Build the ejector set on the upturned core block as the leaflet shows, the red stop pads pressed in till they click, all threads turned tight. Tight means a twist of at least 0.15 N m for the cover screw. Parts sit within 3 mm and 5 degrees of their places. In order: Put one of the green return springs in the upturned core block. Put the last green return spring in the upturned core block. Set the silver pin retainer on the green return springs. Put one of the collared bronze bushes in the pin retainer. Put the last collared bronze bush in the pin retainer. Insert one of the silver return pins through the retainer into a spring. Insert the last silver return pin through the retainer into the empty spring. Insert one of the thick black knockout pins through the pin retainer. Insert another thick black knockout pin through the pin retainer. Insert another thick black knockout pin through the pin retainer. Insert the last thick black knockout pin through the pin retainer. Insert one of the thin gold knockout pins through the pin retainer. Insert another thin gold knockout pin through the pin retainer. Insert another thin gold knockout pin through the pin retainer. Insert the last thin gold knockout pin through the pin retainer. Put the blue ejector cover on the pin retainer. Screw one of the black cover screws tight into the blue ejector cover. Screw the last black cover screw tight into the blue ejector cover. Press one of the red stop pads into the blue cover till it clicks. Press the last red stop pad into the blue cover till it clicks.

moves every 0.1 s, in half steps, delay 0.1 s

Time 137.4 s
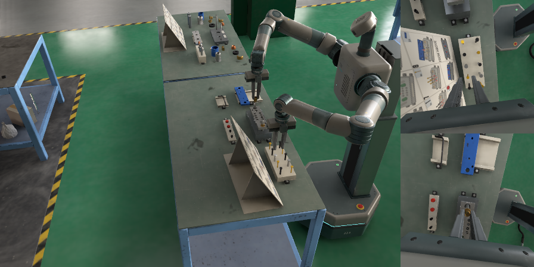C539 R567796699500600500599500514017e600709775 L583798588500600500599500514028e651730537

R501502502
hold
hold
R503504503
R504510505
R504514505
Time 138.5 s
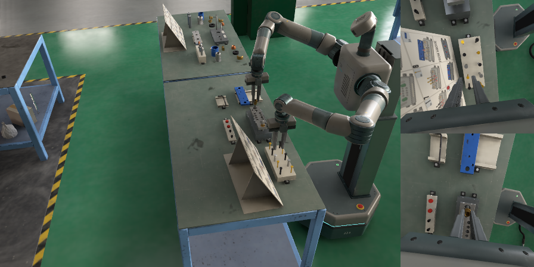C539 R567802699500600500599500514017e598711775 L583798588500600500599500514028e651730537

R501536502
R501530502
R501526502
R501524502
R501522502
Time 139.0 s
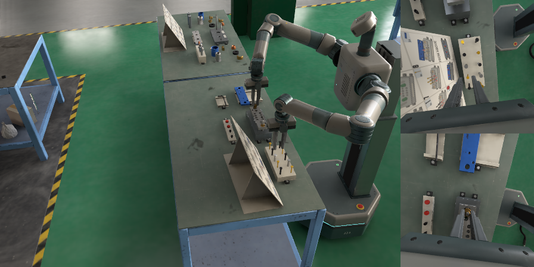C539 R567809699500600500599500514017e597714774 L583798588500600500599500514028e651730537

R501520502
R503518500
R503516500
hold
hold
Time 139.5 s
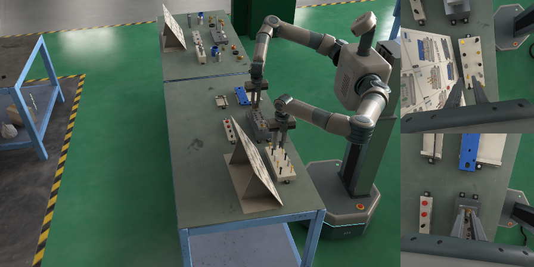C539 R567813699500600500599500514017e596717774 L583798588500600500599500514028e651730537

hold
R501502502500500500540 L501518513
R501498502500500500540 L498540523500502500500
R501482504500500500540 L498564534
R499460514500500500521 L498574537
R494442545 L498572534
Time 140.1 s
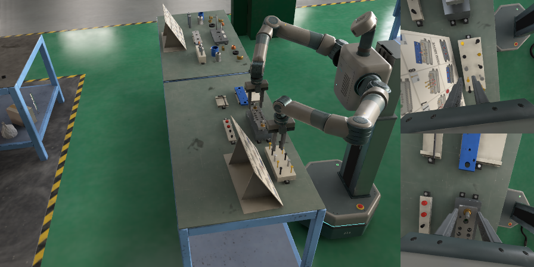C539 R567813699500600500599500514061e596717773 L582803590500600500599500513028e649732538

R486434581 L501562528
R476440619e541482592 L500546518
R470452645e547492605 L502532511
R467464659e551502610
R466474668e552512608 L503508503
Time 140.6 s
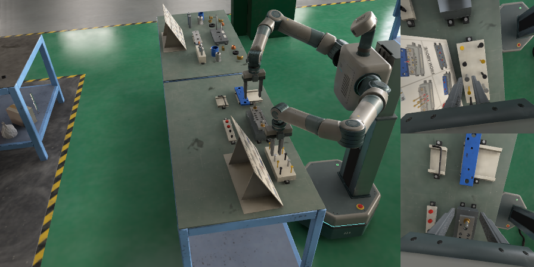C539 R563802714500600500599500514076e603713787 L582815595500600500599500513028e645737539

R465480666e554516601
R466486665e551522591
R469492650e546522577
R474494634e540518561
R479496609e528520544
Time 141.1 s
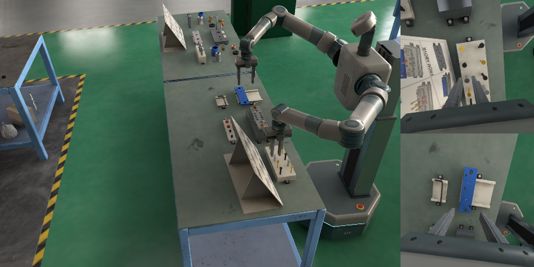C539 R556798747500600499599500514076e614715808 L582816596500600500599500513028e645738539

R483496590e525514534 L502498499
R489498563
R492498542
R497498524
hold
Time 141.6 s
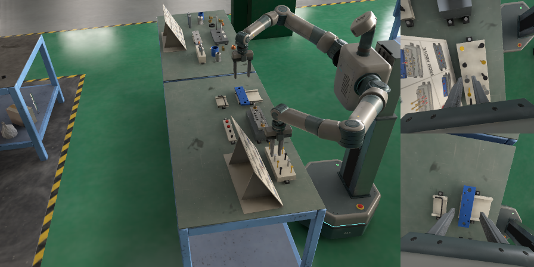C539 R552798764500600499599500514076e619718816 L582816596500600500599500513028e645738539

hold
hold
hold
L502500499
hold
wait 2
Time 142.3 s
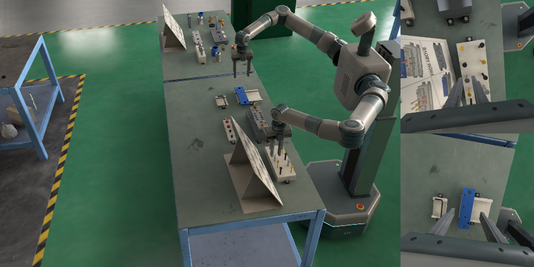C539 R552798766500600500599500514076e619718816 L581817595500600500599500513028e645738539

L503500500500500500472
hold
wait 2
L501496502
L501478502e494488505
L501454502e498476504
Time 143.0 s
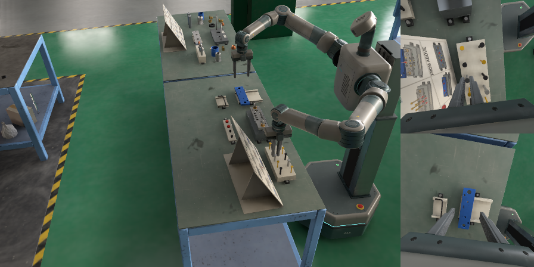C539 R552798766500600500599500514076e619718816 L582817595500600500599500513014e645738539

L501426502e501464504
L501406507e499456508
R503498500 L498386528
L495374552
L488378587
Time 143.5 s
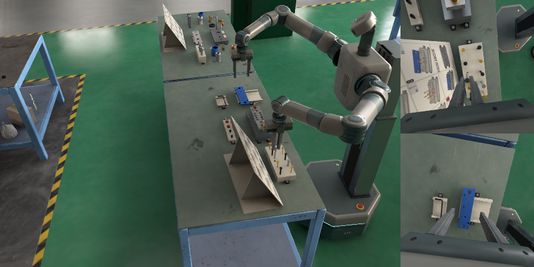C539 R552798766500600500599500514076e619718816 L581803596500600500599500513014e645731540

L485392617
L482418641e419442590
L481440655e414448602
L482462662e412458612
L480478666e413468619
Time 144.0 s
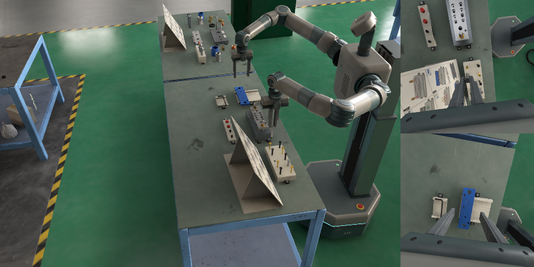C539 R552798766500600500599500514076e619718816 L578783619500600499599500513014e633719554

L482492667e415478625
L480500669e420486631
L482510667e424496635
L480518666e431502640
L481524663e437510640
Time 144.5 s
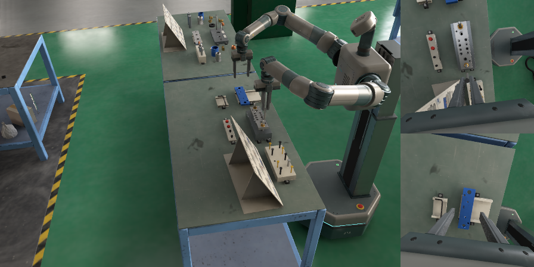C539 R552798766500600500599500514076e619718816 L573781652500600499599500513014e616714579

L482530656e445516638
L484534639e455522627
L486536621e466526610
L488538593e474528589
L493538568e482528564
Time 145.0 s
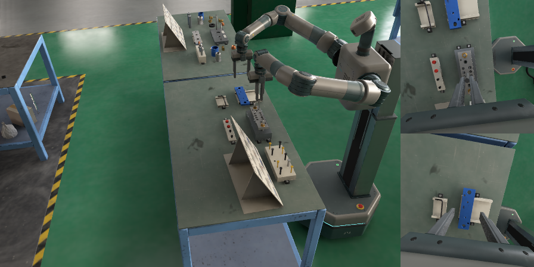C539 R552798766500600500599500514076e619718816 L569788683500600499599500513014e605716606

L497534540e488526537
L500526518e492520521
L501516504e495514507
Le497510503
hold
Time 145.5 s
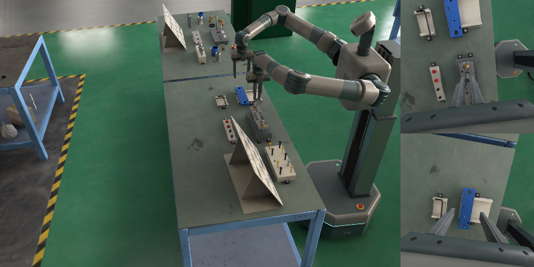C539 R552798766500600500599500514076e619718816 L568794692500600499599500513014e603720614

hold
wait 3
L505498496
L503498495
hold
hold
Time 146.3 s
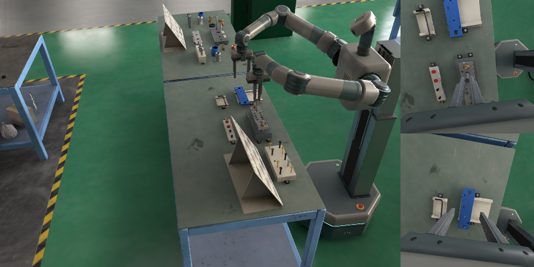C539 R552798766500600500599500514076e619718816 L568795692500600500599500513014e603720614

hold
hold
L503502497
L503506497
L503514497
L503520497
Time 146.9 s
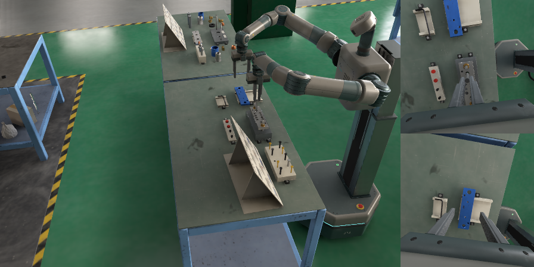C539 R552798766500600500599500514076e619718816 L568795691500600499599500513014e603720614

L503530497
L503538497
L503550497
L503556497
L502560499
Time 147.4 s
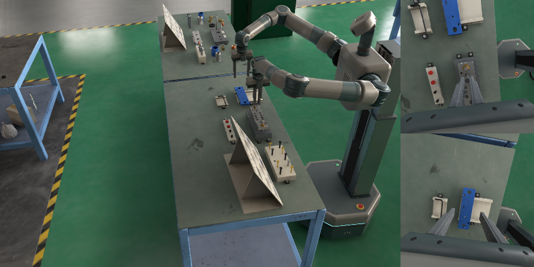C539 R552798766500600500599500514076e619718816 L568803691500600499599500513014e602724614

L502554499
L503544500
L504530499
hold
L503508497
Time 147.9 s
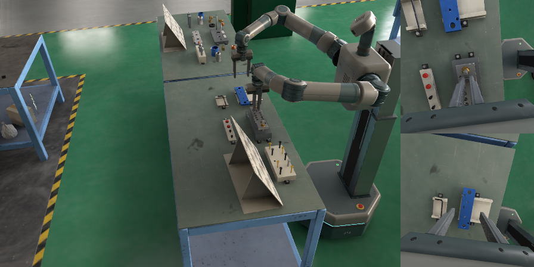C539 R552798766500600500599500514076e619718816 L568813691500600499599500513014e600730614

hold
hold
hold
hold
L503480492500500500514
L507462481
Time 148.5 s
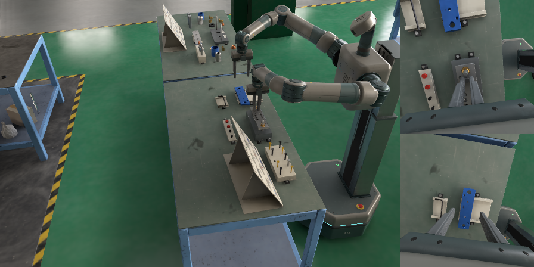C539 R552798766500600500599500514076e619718816 L568813691500600500599500513014e600731614

L515446450
L525442417e522462422
L535440382e534460387
L541440358e547462366
L544444344502500499500e558470356
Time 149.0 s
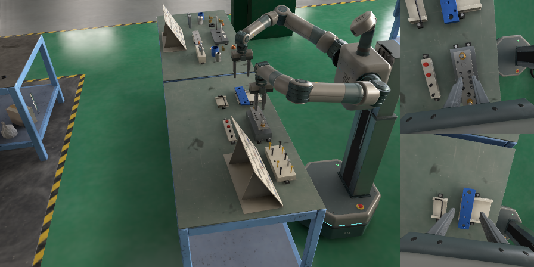C539 R552798766500600500599500514076e619718816 L572803678499600500599501513028e604725603

L546450337e568476353
L547456334
L548460333
L550466332
L550474329e600506368
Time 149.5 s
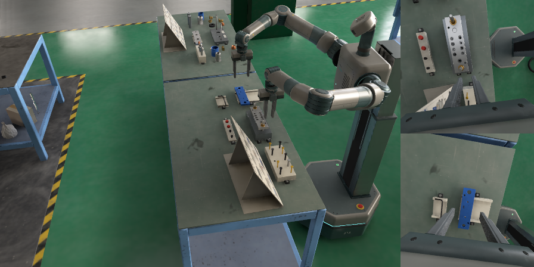C539 R552798766500600500599500514076e619718816 L580794646499600501599501513028e618719573

L550482329e606512375
L548492327e611522381
L550504329e617534387
L550518332e616542399
L546540340e611552411
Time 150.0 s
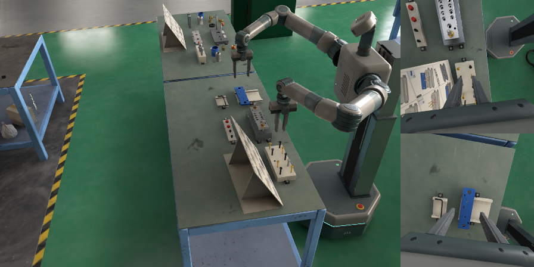C539 R552798766500600500599500514076e619718816 L590792612499600501599500513028e640722546

L542562354e601558425
L535584385e577558446
L525594417e555552463
L518592450e528540481
L509580474e512534489
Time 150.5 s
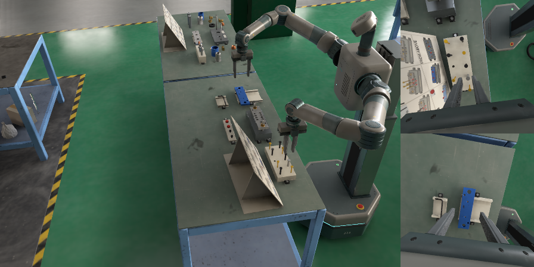C539 R552798766500600500599500514076e619718816 L596806587500600501599500513028e660733531

L505560490
L503540497
L503522500
hold
hold
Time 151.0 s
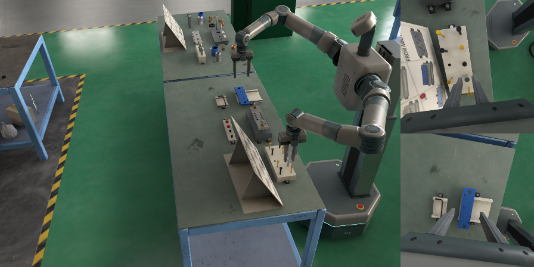C539 R552798766500600500599500514076e619718816 L597817585500600500599500513028e662738530

hold
hold
hold
hold
L500498503
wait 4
L503498500500500500472
